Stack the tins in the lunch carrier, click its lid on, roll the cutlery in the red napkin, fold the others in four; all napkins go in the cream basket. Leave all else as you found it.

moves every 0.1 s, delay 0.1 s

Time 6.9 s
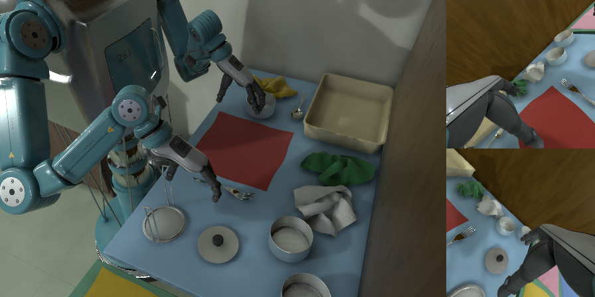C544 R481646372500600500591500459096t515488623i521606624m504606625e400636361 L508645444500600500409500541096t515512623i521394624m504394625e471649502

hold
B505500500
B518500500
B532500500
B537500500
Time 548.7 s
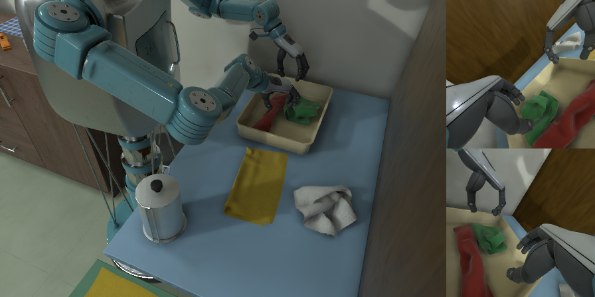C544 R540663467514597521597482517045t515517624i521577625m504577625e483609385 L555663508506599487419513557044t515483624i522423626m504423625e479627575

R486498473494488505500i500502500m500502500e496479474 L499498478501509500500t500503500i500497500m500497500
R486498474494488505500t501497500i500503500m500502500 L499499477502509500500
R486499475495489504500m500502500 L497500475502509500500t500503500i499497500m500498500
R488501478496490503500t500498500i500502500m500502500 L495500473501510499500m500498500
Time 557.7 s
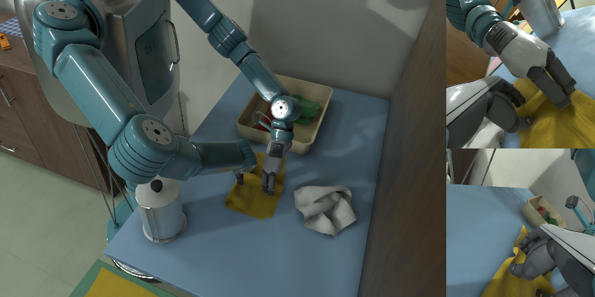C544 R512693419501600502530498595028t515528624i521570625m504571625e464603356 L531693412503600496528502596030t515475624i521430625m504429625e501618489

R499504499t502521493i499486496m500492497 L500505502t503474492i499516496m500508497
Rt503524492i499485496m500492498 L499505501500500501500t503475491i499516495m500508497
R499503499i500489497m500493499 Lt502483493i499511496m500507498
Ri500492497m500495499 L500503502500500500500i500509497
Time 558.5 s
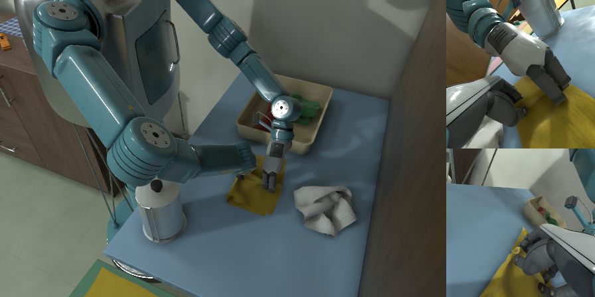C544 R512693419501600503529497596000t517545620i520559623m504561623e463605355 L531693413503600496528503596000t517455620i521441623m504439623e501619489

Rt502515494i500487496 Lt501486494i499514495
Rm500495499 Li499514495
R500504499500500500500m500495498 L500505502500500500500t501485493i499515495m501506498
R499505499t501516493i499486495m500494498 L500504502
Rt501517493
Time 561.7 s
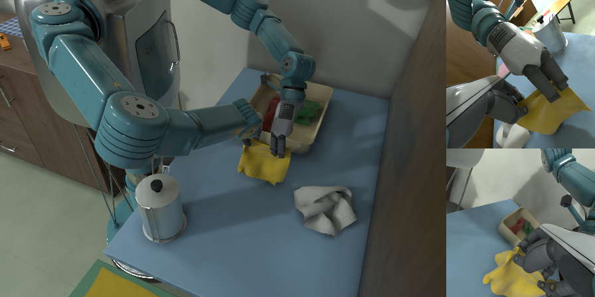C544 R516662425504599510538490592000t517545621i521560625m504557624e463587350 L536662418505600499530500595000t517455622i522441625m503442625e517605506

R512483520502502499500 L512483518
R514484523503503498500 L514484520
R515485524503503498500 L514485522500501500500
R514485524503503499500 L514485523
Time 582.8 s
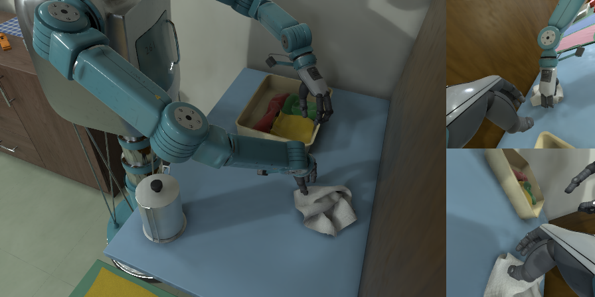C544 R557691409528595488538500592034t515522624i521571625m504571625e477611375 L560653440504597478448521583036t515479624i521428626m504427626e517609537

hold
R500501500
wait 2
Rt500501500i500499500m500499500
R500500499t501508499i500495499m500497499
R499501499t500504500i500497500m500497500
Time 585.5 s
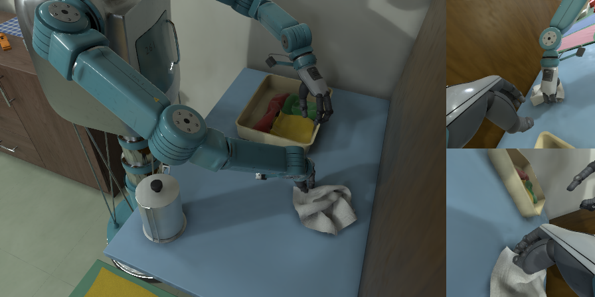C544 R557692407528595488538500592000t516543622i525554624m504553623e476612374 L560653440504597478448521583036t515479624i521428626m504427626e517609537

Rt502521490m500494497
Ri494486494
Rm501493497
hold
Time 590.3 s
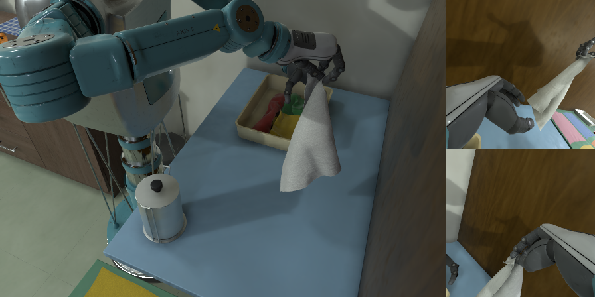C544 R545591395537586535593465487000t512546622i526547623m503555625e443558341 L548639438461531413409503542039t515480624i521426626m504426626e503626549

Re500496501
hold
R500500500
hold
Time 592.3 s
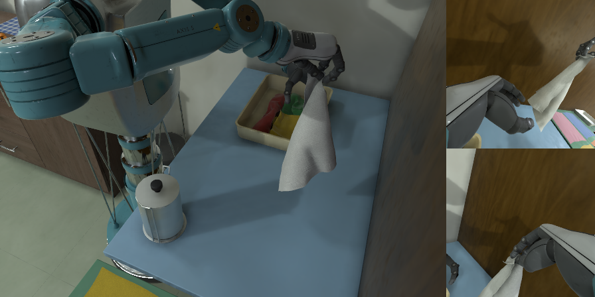C544 R545591395537586535593465487000t512546622i526547623m503555625e443557342 L548639438461531413409503542039t515480624i521426626m504426626e503626549

hold
hold
hold
hold
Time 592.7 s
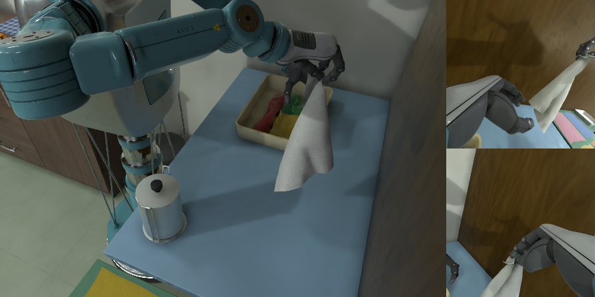C544 R545591395537586535593465487000t512546622i526547623m503555625e443557342 L548639438461531413409503542039t515480624i521426626m504426626e503626549

hold
hold
hold
hold
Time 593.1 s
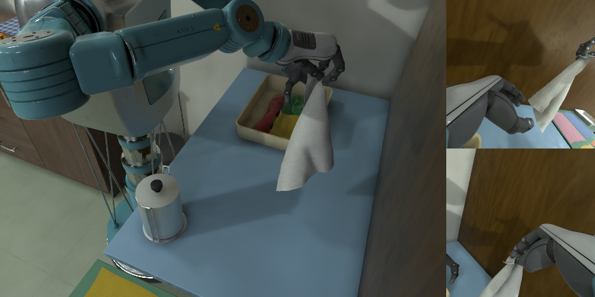C544 R545591395537586535593465487000t512546622i526547623m503555625e443557342 L548639438461531413409503542039t515480624i521426626m504426626e503626549

hold
hold
hold
hold
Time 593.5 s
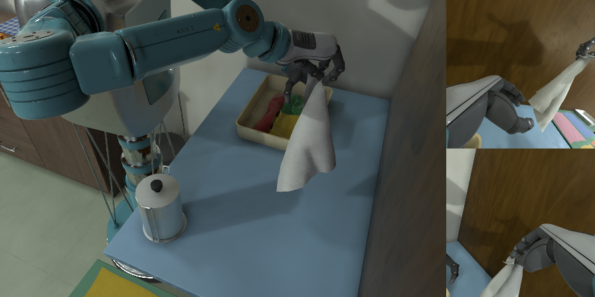C544 R545591395537586535593465487000t512546622i526547623m503555625e443557342 L548639438461531413409503542039t515480624i521426626m504426626e503626549

hold
hold
hold
hold
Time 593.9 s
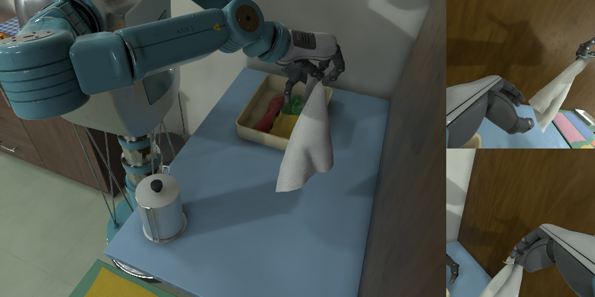C544 R545591395537586535593465487000t512546622i526547623m503555625e443557342 L548639438461531413409503542039t515480624i521426626m504426626e503626549

hold
hold
hold
hold
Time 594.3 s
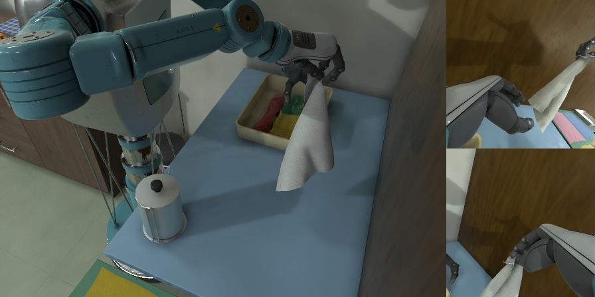C544 R545591395537586535593465487000t512546622i526547623m503555625e443557342 L548639438461531413409503542039t515480624i521426626m504426626e503626549

hold
hold
hold
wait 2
R500500500500501500500 L500500499500499500500
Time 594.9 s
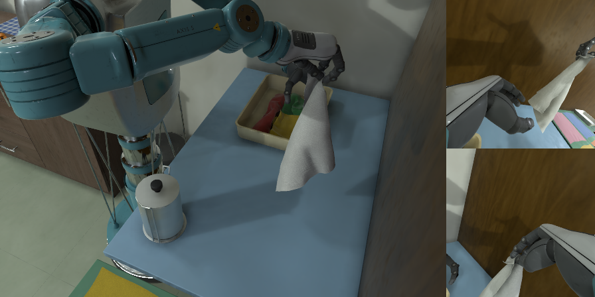C544 R545591395537586535593465487000t512546622i526547623m503555625e443557342 L548639438461531413409503542039t515480624i521426626m504426626e503626549

hold
R500500500500503500500 L500501499500498500500
R500500500500504500500 L500501498500497500500
R500500501500506500500 L500502497499495500500
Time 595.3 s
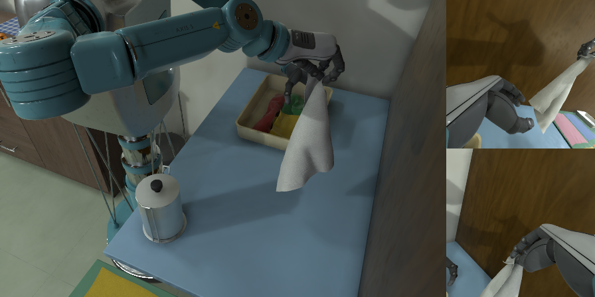C544 R545591395538586533592465484000t512546622i526547623m503555625e443557342 L548639437463531412408503539039t515480624i521426626m504426626e503626549

R500500501500507500500 L499502496499494500500i500501500e502497503
R499500501500508500500 L499503496499494501500e500501501
R499500500500509500500 L499501496499494500500t500499500m500501500e495508497
R500500500500509500500 L498502495498494500500e487516493
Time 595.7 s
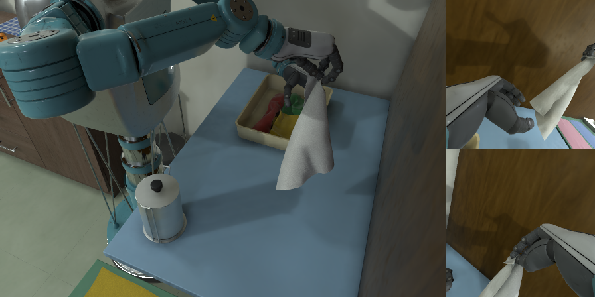C544 R545591395542586529590465473000t512546622i526547623m503555626e445557342 L548640435471529409405503531038t515480624i521427626m504427626e502627549

R500500501500509500500 L499502494498493500500i500501500e482521489
R499500501500509500500 L500503495499493500500
R499500501500509500500 L500502496499493500500t500499500
R500500501500509500500 L499502495499493500500
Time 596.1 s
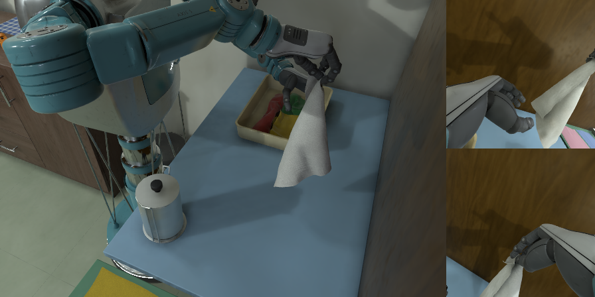C544 R545591396545586524586465462000t512546622i526547623m503555626e447556343 L548640433479527406403503523037t515479624i521428626m504427626e497633546

R500500501500509500500 L499503495499492501500m500501500
R500500500500510500500 L500503495499493501500
R500500501500510500500 L500502495499493500500i500501500
R500500501499509500500 L499502495499493500500t500499500
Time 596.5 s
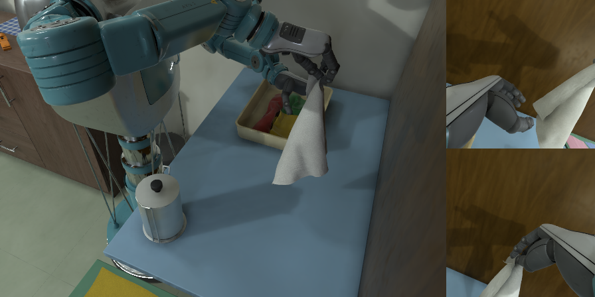C544 R545591395548586517580465450000t512546622i526547623m503555626e451555346 L548641431489526404401503512036t515479624i521428626m504428626e488642539

R500500501499509500500e510493508 L499503495499493500500t500499500
R500500500500509500500 L499502495499493500500
R500500501500509500500 L499502495499493500500i500501500m500501500
R500500501500509500500 L499502495499493500500t500499500
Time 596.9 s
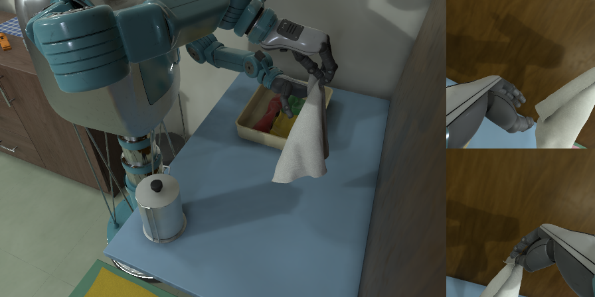C544 R545591396550586510572465441000t512547622i526547623m503555626e455553349 L548642429499524403400503502035t515478624i521429626m504428626e479647531

R500500501500509500500 L500502495498493500500i500501500
R500500501500509500500 L500502495498493500500
R500500501500509500500 L499503495499493500500i500501500m500501500
R499500501500509500500e509493510 L499503495499493501500t500499500e482503481
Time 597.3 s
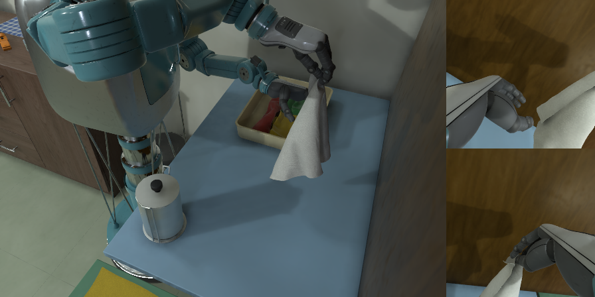C544 R545591396551586503563465430000t512547622i526547623m503555626e461551353 L548643427510522403401503490033t515477624i521430626m504429626e468651520

R499500501500508500500 L499502495499494501500e486501485
R500500500500507500500 L500502497499495500500e490500488
R501500500500505500500 L500502498500496500500
R500500500500503500500 L499501498500497500500e496500495
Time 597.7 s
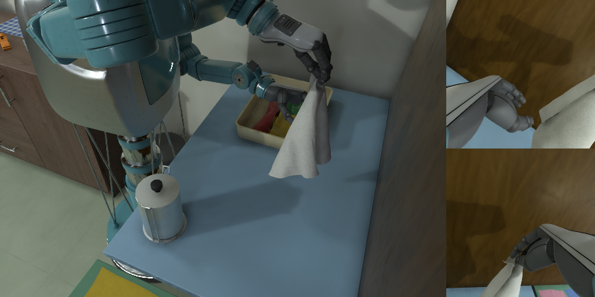C544 R545591396551586498555465424000t512547622i526547623m503555626e464549357 L548644425517521404402502482032t515477624i521430626m504430626e463651514

R500500500500502500500 L499499498
hold
hold
hold
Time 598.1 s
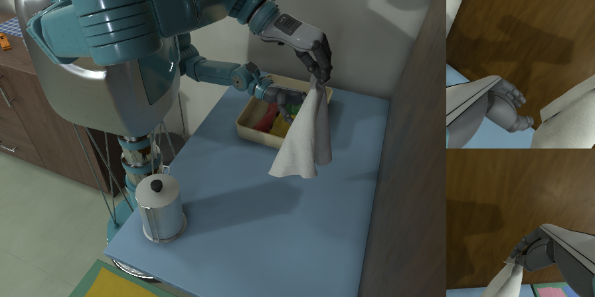C544 R545591396551586497554465423000t512547622i526547623m503555626e465549357 L548644425519521404402502481032t515477624i521430626m504430626e463651514

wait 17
R500500501 L501500500500499500500
R500500501500501500500 Le501500500
L500500500500499500500e509500509
L500500500e516499516
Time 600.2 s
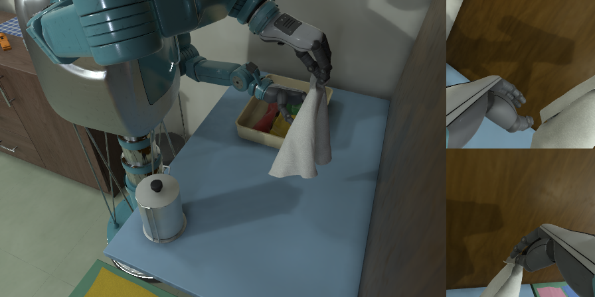C544 R545591396551586496553465423000t512547622i526547623m503555626e465549358 L549644425520521404402502480031t515477624i521430626m504430626e464651515

Le520498519
Le522496519
Le523494519
Le525492519
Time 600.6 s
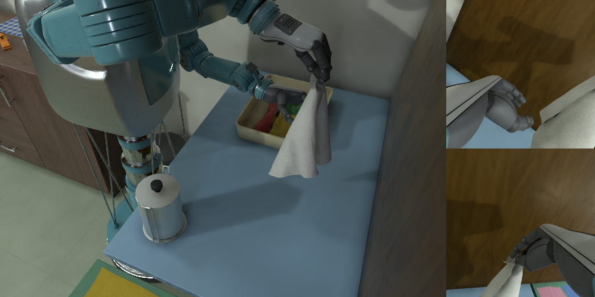C544 R545591396551586496553465423000t512547622i526547623m503555626e465549358 L549644425520521404402502480031t515477624i521430626m504430626e471650521

Le526491518
Lt500501500i500499500m500499500e525490516
R501500501500502500500 L501500500499498500500e516493508
R501500503500503500500 L502501499499496500500t500502500i500497500m500498500e504498499
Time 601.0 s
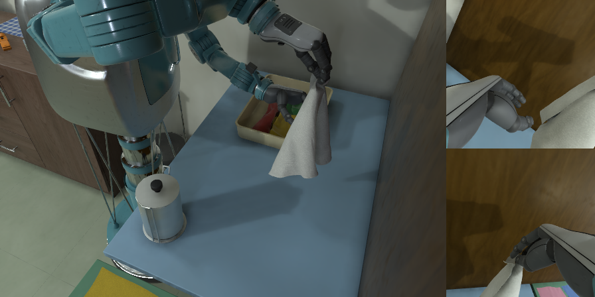C544 R545591396551586496552465422000t512547622i526547623m503555626e466549358 L549644425521521405402502478033t515477624i521430626m504429626e482646529

R501500504500504501500 L502501499499495500500i500498500
R502500504500504500500 L502501499499494500500t500502500i500498500m500498500
R502500505500504500500 L503501499499493500500t500502500i500498500m500498500
R502500504500505500500 L503501499499493500500t500502500m500498500
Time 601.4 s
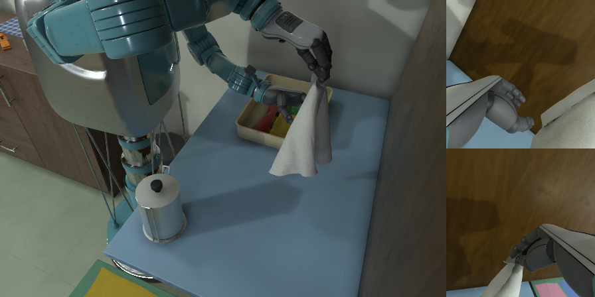C544 R546591398551586493549465420000t512547622i526547623m503555626e468548361 L550644425529519406404502471036t515479624i521428626m504428626e480647526

R502500504500505500500 L502501499499494500500t500502500i500498500m500498500
R502500504500504500500 L503500500499494500500t500502500
R502500505500504500500 L503501499499493500500t500502500i500498500m500498500
R501500504500504500500 L503501498499494499500t500502500
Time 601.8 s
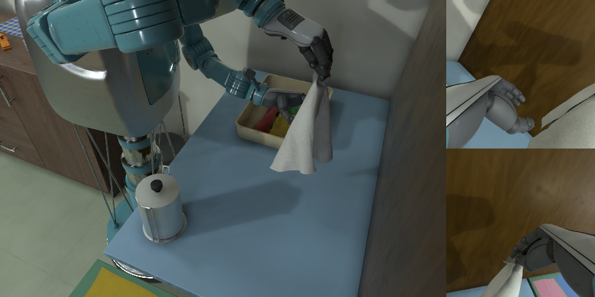C544 R546591399550586490543465417000t512547622i526547623m503555626e471548365 L552645424537518409407501462040t515481624i521425626m504425626e476648521

R501500504500504500500 L502500496500496499500
R501500503500503500500 L501500494500497500500
R502500503500503500500 L501500493
L501501492
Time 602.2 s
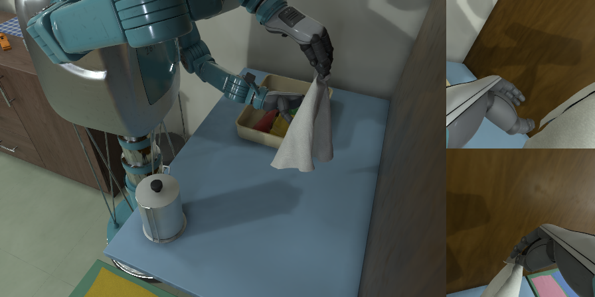C544 R547591401549586487538465414000t512547622i526547623m503555626e474548368 L553645422543517411410502457043t515482624i521424626m504424626e473648515

R501500502500502500500 L501500491e506497495
R501500502500502500500 L501500491e509496496
R501500502500502500500 L501500492e509496496
R501500502500502500500 L501500491e508496496
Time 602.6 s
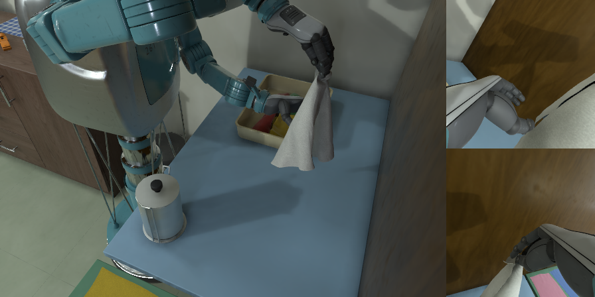C544 R547591401549586486536465413000t512547622i526547623m503555626e475548370 L553645419543517411410502457043t515482624i521424626m504424626e475647513

R500500502500502500500 L500500491e508496495
R501500502500502500500 L500500491e508496495
R501500502500502500500 L501500492e508495496
R501500502 L501500494e508496497
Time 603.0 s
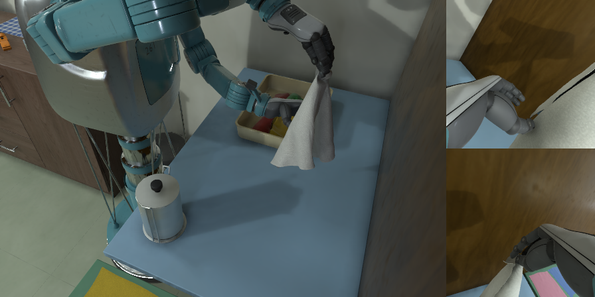C544 R548591402549586485534465412000t512547622i526547623m503555626e476548371 L553645415543517411410502457043t515482624i521424626m504424626e478646511

R500500501500501500500 L500500496e507496499
L500501497e506497500
Le504498500
hold
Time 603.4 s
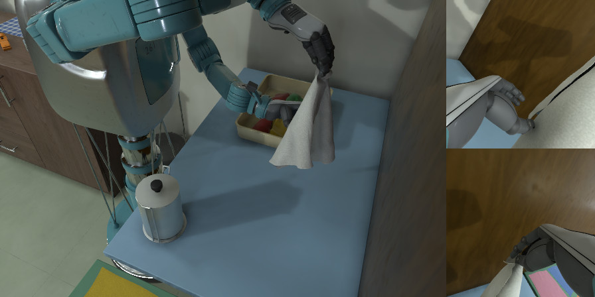C544 R548591402548586484532465412000t512547622i526547623m503555626e477548372 L553645413543517411410502457043t515482624i521424626m504424626e482644510

hold
hold
hold
hold
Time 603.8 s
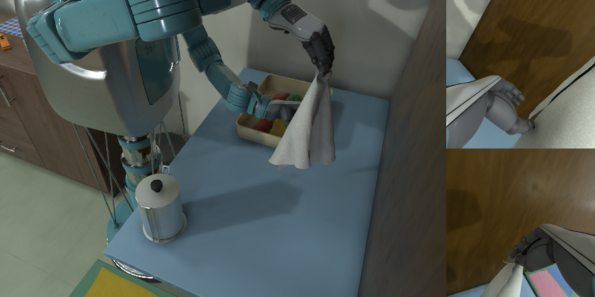C544 R548591402548586484533465412000t512547622i526547623m503555626e477548372 L554645413543517411410502457043t515482624i521424626m504424626e482644510

hold
hold
hold
hold
hold
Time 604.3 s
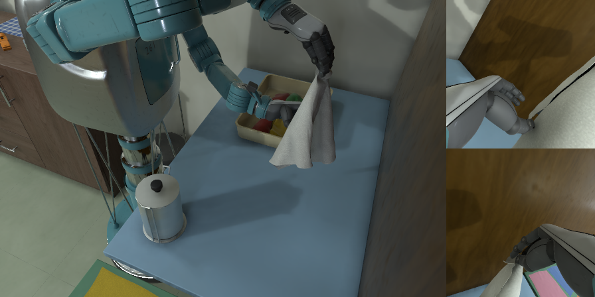C544 R548591402548586484533465412000t512547622i526547623m503555626e477548372 L553645413543517411410502457043t515482624i521424626m504424626e482644510

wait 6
L499500499
L499500497
L498500496e502498497
L497500495e505497498
